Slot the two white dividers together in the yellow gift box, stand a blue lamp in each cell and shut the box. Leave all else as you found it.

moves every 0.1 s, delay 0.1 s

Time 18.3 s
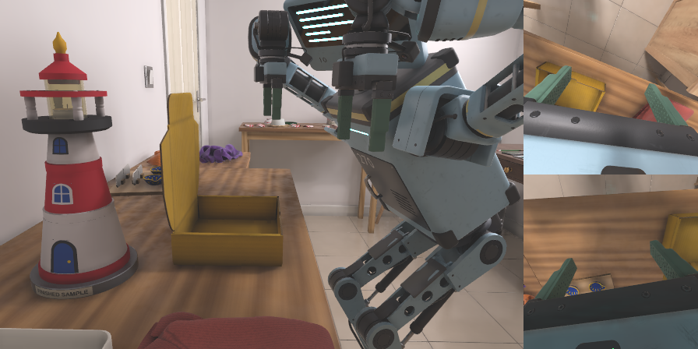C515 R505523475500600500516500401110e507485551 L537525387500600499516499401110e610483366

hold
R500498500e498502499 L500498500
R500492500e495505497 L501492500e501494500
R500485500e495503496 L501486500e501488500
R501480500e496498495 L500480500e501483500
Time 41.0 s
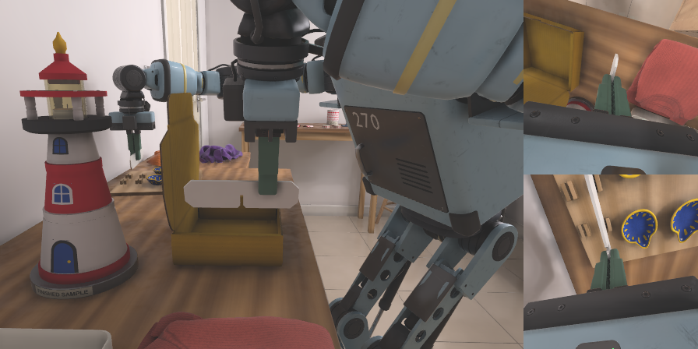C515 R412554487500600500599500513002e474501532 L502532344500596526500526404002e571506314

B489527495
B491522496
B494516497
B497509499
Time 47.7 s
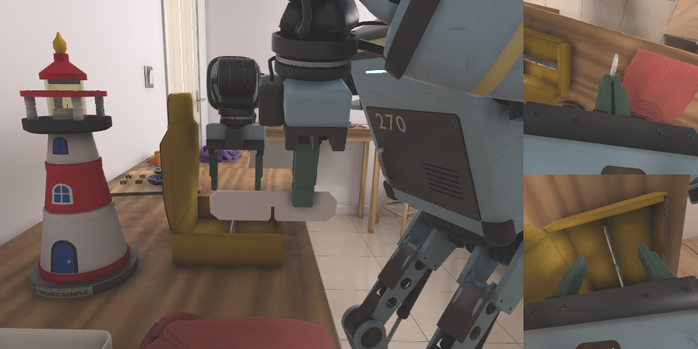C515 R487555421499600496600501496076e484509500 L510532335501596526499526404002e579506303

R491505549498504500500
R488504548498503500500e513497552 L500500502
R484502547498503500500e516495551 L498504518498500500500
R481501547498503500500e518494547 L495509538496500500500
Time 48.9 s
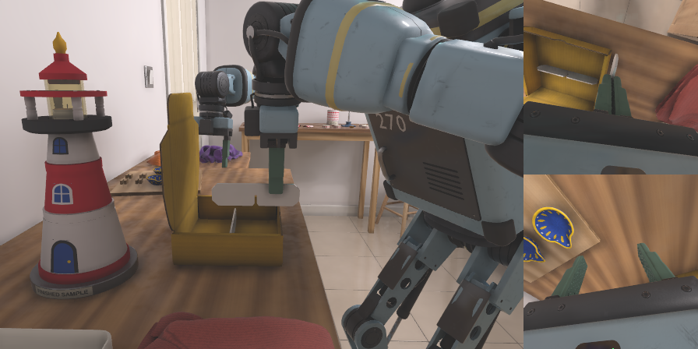C515 R462557483496599485598501480076e506504556 L504542377501599512500512401002e555508317

R474498546498503501500 L492512549496500501500
R475499545498503501500 L491513546496499501500
R475498545498504501500 L485517536495499500500
R475499545497504500500 L478522524495500500500
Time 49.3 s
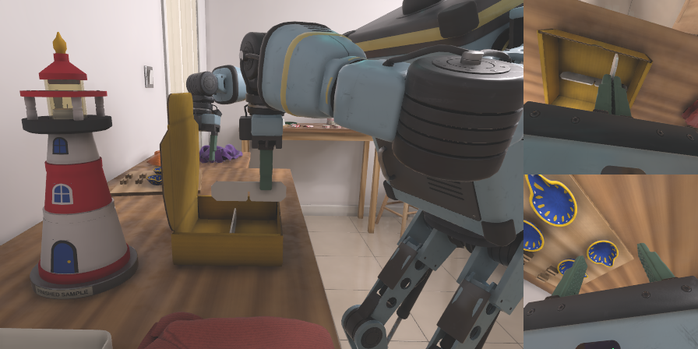C515 R450556503495598481597500475076e513501562 L500547398500600505501505400002e541509333

R478508537497503500500 L482517512
R483517528498503501500
R491515516499503501500 L499501499500500501500
hold
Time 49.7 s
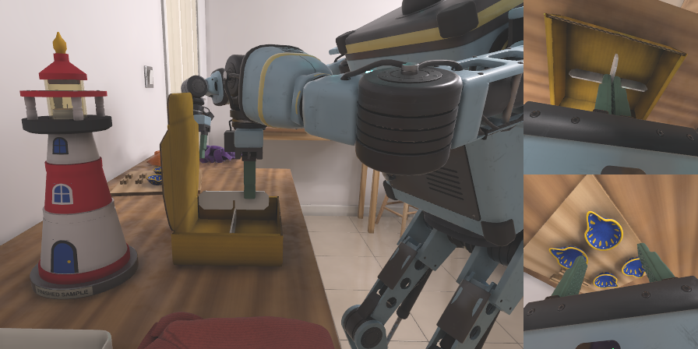C515 R440561520493597477595499470076e515502564 L493554405500600500501500400002e536511342

hold
hold
L499510502
L498519503
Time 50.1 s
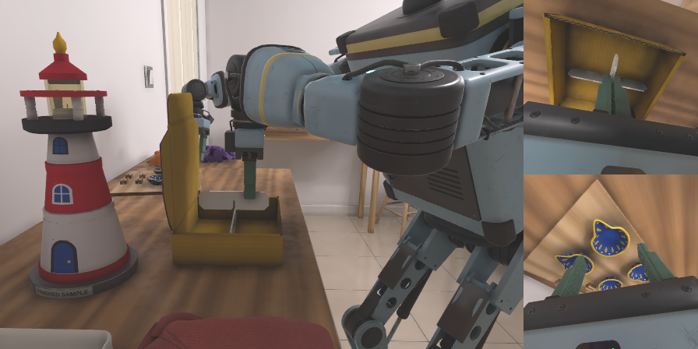C515 R440561521493597477595500469076e515502564 L493554405500600500501500400002e536512342

L498519502499500500500
L499514500
L500510496
L500507493
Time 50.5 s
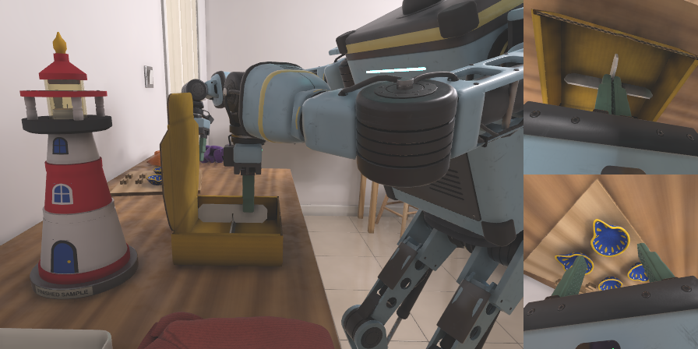C515 R440561521493597477595500469076e515502564 L493561406500600499501499400002e537515344

L500508496
L501511500e501502499
L501510502
L501508503
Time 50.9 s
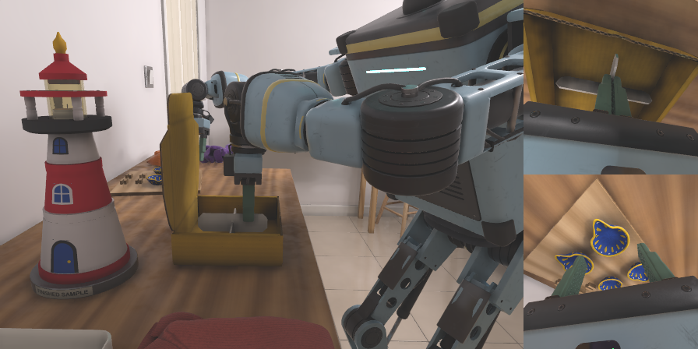C515 R440561521493597477595500469076e515502564 L493565404500600499501499400002e538516342

L501507503
L501507501
hold
L500503499
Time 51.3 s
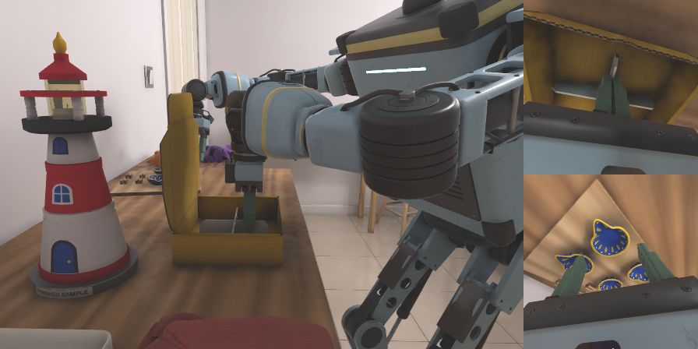C515 R440561521493597477595500469076e515502564 L493568405500600499501499400002e538518343

hold
hold
L500500500
hold
hold
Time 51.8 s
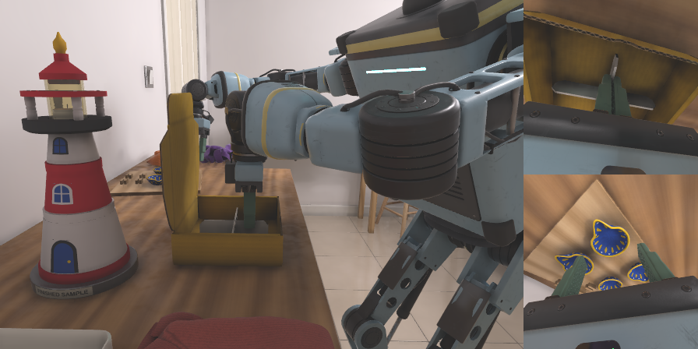C515 R440561521493597477595500469076e515502564 L493568405500600499501499400002e538518343

hold
L500500500500500500518
hold
hold
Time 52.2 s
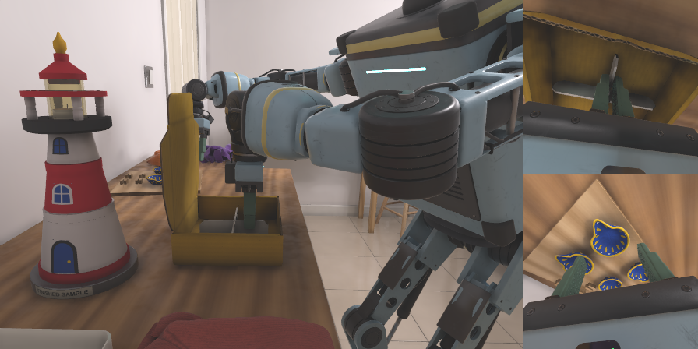C515 R440561521493597477595500469076e515502564 L493568405500600499501499400020e538518343

hold
L500492500
L500473499
L501459495501500500500
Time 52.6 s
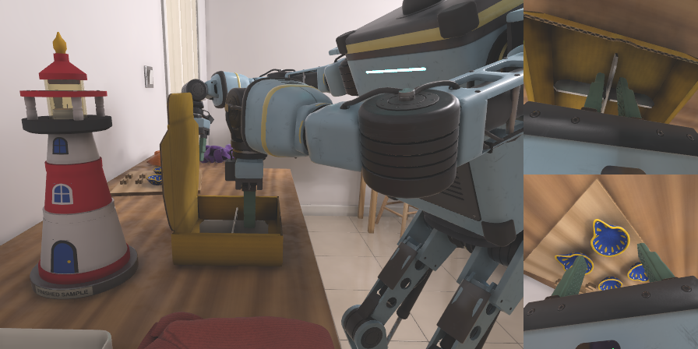C515 R440561521493597477595500469076e515502564 L493565405500600499501499400020e538517343

L504459485502500500500
L508467474503500500500
L511477463505500499500
L514483456506500499500e528494459
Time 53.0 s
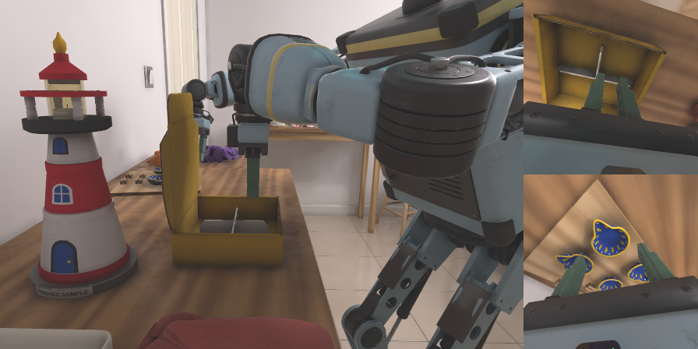C515 R440561521493597477595500469076e515502564 L496549397499600503501503400020e539510336

L514486453506500500500e533494459
L514485452506500500500
L514485452507500500500
L514486453506500499500
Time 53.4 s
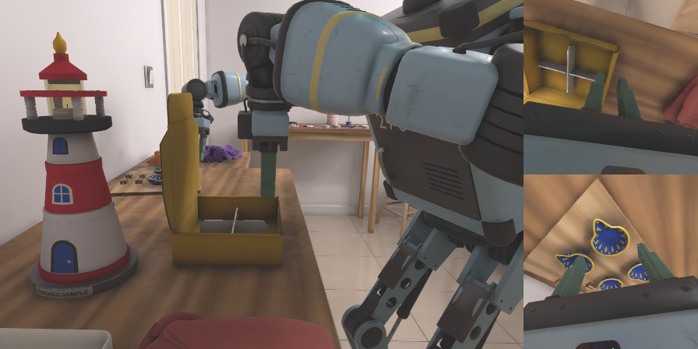C515 R440561521493597477595500469076e515502564 L502542376499599513501513401020e553508319

L514486453506500499500
L514486453506500500500
L514486452506500500500
L512487460505500500500
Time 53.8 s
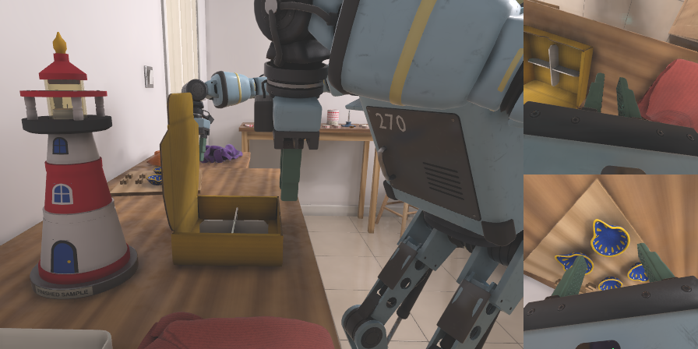C515 R440561521493597477595500469076e515502564 L509536355499597523501523403020e570507307

L506493479
hold
hold
hold
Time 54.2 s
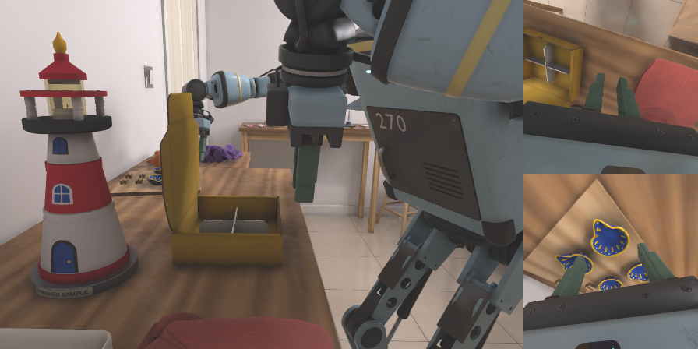C515 R440561521493597477595500469076e515502564 L511533347499597526501526403020e578505303

hold
R500511500
R501522500 L500500500
R501522499
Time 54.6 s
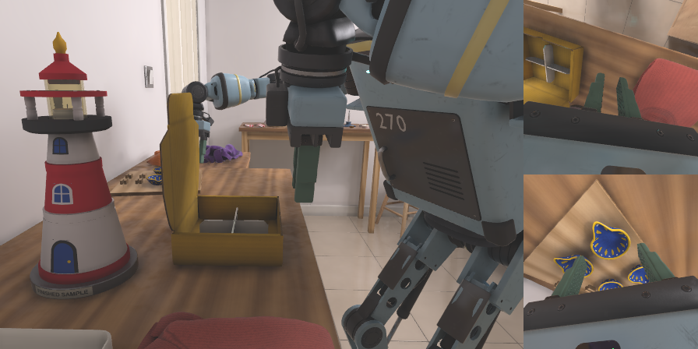C515 R440565521493597477595500469076e515503564 L511533347500597526501526403020e578505303

R500515499
R500508500
hold
hold
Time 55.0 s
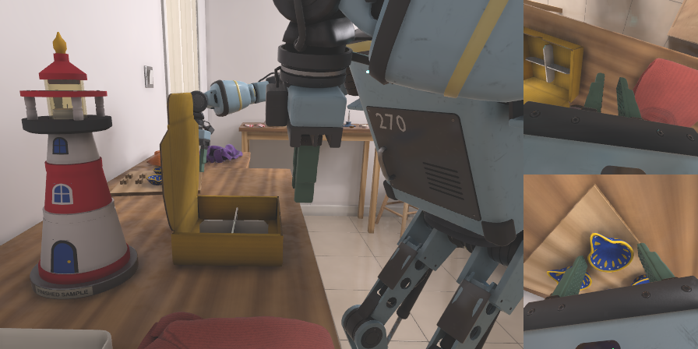C515 R440570521493597477595500469076e515505563 L511533347500597526501526403020e578505303

R500500500500500500483
hold
hold
hold
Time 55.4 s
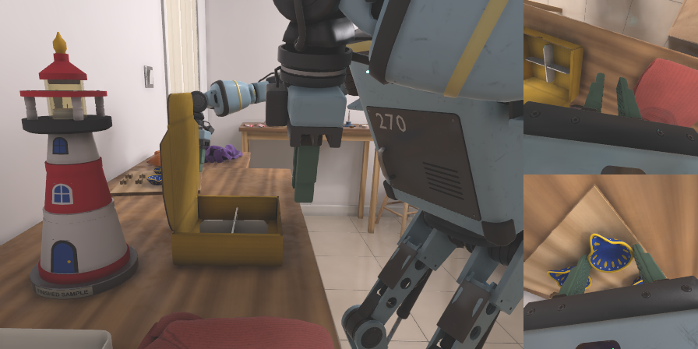C515 R440570521493597477595500469063e515505563 L511533347500597526501526403020e578505303

R500497500500501500500
R500482499500502500495
R502466497500504500500
R507464489500505500500
R511470479500505500500
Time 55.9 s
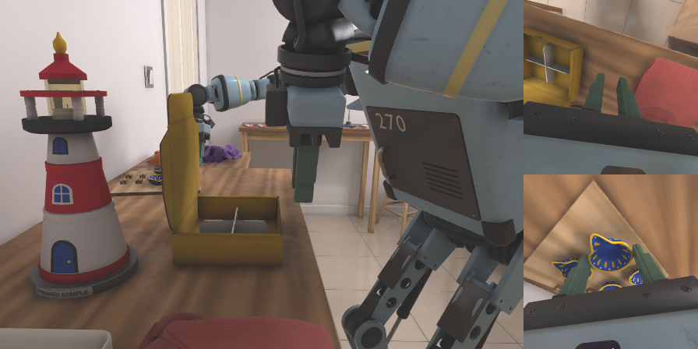C515 R441563520492597477594500466063e516503564 L511533347500597526501526403020e578505303

R516478467500505500500
R521483459500504500500
R523485456500504499500
R523486456500505499500
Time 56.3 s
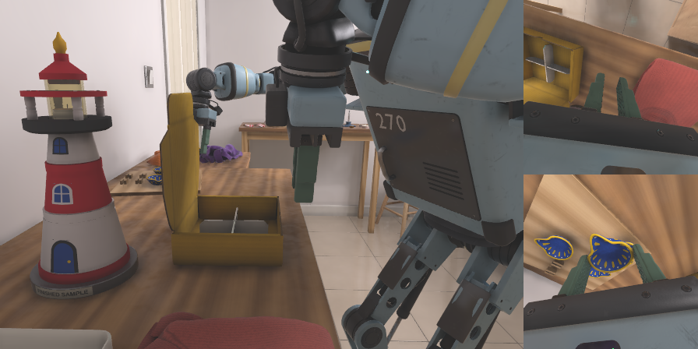C515 R449551504489597478591501458063e515501564 L511533347500597526501526403020e578505303

R524487456500505500500e489499491
R524486455499505500500e485498487
R523485455499505500500e482499484
R523486456500504499500
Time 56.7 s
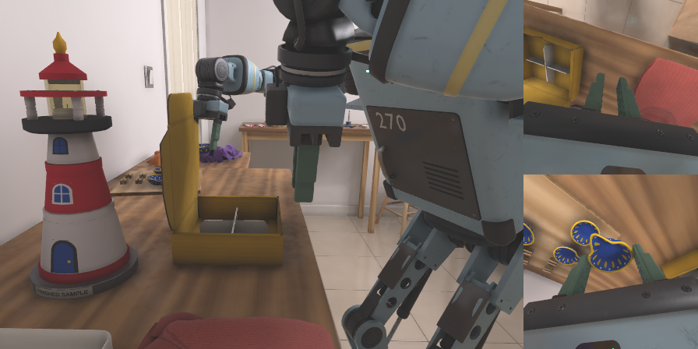C515 R458545487488597479588500452063e511501560 L511533347500597526501526403020e578505303

R523485456500505499500
R523486455499505500500
R524486455499505500500
R523486455500505500500
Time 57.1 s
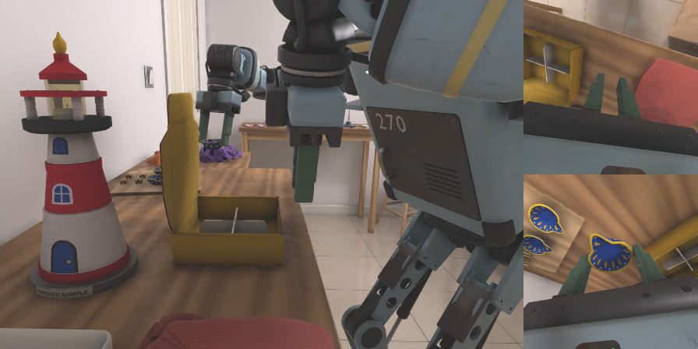C515 R470538465486597480583500445063e498502547 L511533347500597526501526403020e578505303

R523487455500505500500
R522488456500505500500e477494458
R518492456500504499500e480494457 Le501496499
R515495456499504499500e483497455
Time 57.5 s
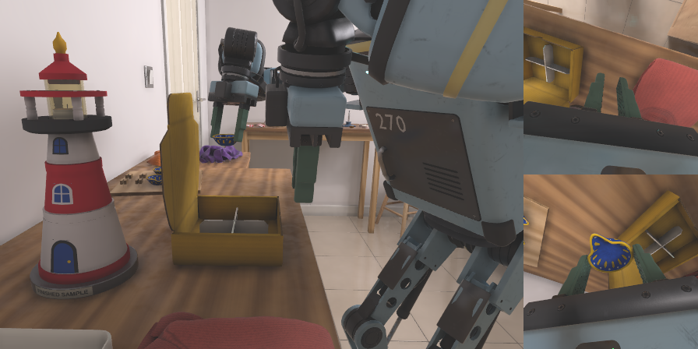C515 R479533448485597481579500439063e490501533 L511533347500597526501526403020e578506303

R511501457499505500500e487500455
R507506458500505500500e489501456
R502510458500505500500
R499515458500505500500
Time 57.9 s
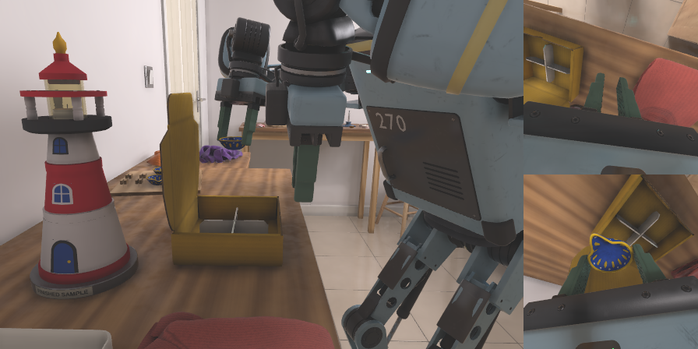C515 R485534426484597482574500433063e483501508 L511534347500597526501526403020e578505303

R494520459499505500500
R490526461499504500500
R487529461499504501500
R486531460500505501500
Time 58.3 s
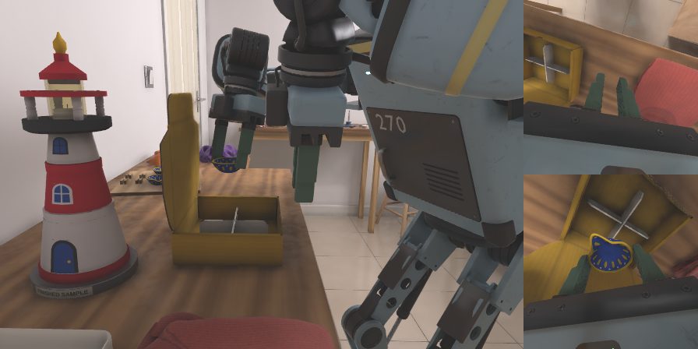C515 R482542411483597483570500428063e483504495 L511533347500597526501526403020e578505303

R485531460500505500500
R486530463499504500500
R491518478499503501500
R497507494
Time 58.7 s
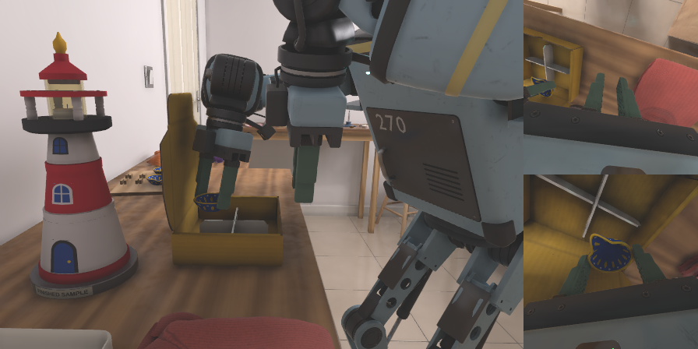C515 R476555393482597485564500423063e486510479 L511533347500597526501526403020e578505303

hold
hold
hold
hold
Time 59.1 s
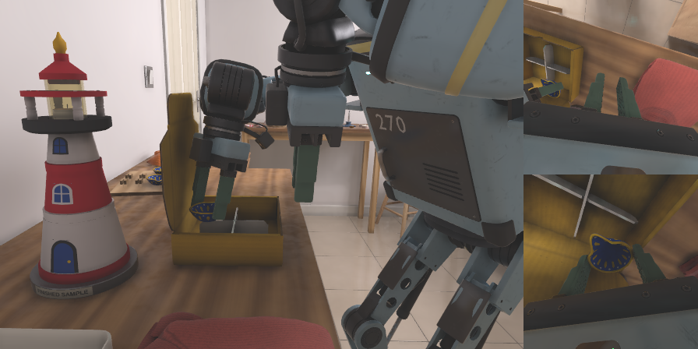C515 R476557392481597484563500423063e487511477 L511533347499597526501526403020e578505303

R497511500500501500500e501502500
R495523500e502508500
R496530501500501500500e503513500
R499531501
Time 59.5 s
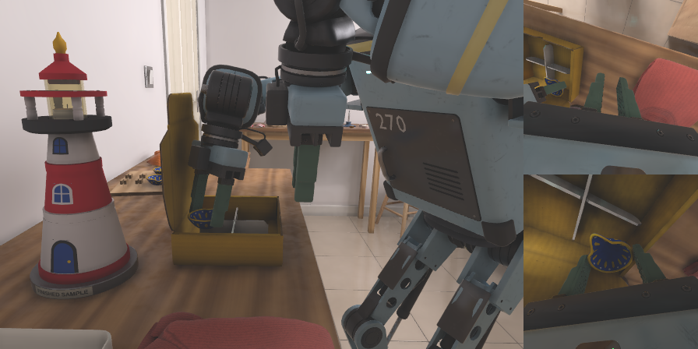C515 R474564392481597485563500422063e488514477 L511533347499597526501526403020e578505303

R500523500
R501515500
hold
R500503500
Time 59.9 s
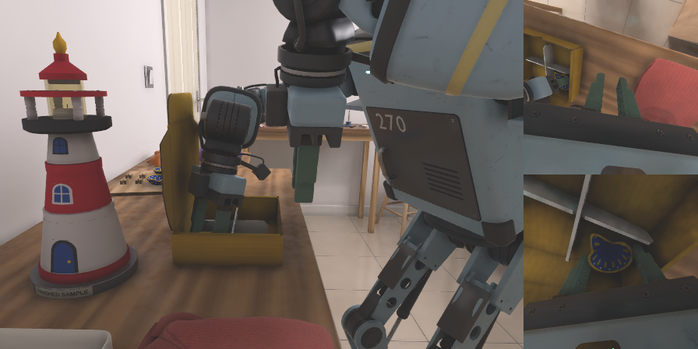C515 R474572392481597485562500422063e489517477 L511533347499597526501526403020e578505303

hold
hold
R500500500
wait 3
R500500500500500500510
R500500500500500500506
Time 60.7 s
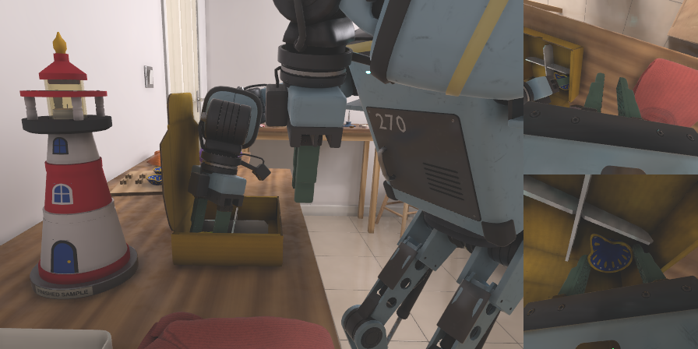C515 R474572392481597485562500422064e489517477 L511533347500597526501526403020e578505303

hold
hold
R500493500
R500474500
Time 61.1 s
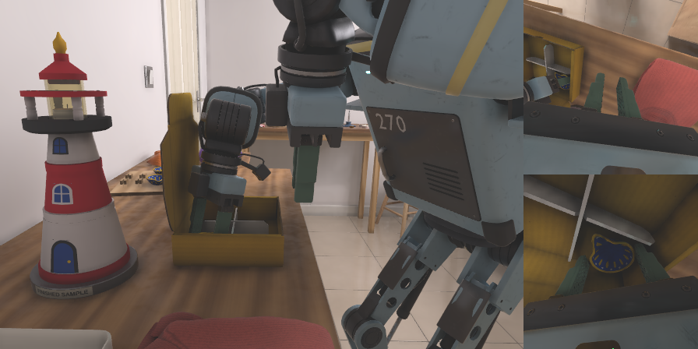C515 R474572392481597485562500422069e488517477 L511533347500597526501526403020e578505303

R500459501500500500507
R502456504500501500500
R507466512500504500500
R514483527500509499500e494493522
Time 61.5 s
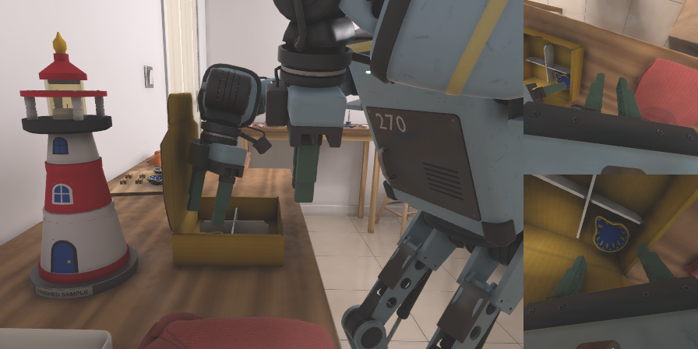C515 R475557392481597485562500421076e487511478 L511533347499597526501526403020e578505303

R520499541500512499500e494501533
R524507547501514500500
R524510549501515500500
R520510548500515500500
